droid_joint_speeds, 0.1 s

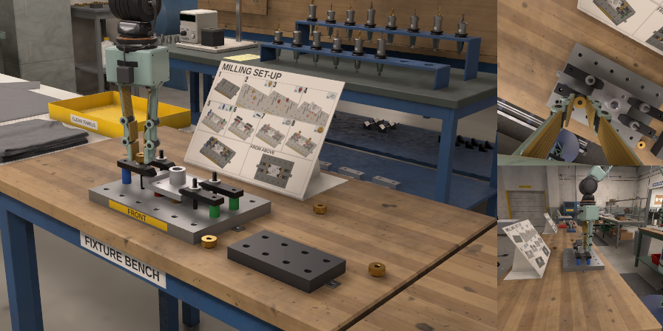R joints -9 41 100 0 39 -10, 811 120 972, 0 0 -100, 32 -95 0, 30. Torso joints 159. Camera -124 -1056 1436, 70 63 -32, 67 -74 1

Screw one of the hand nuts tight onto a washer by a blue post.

[-0.02, 0.02, -0.06, -0.09, 0.09, 1.63, 1.00, 0.000]
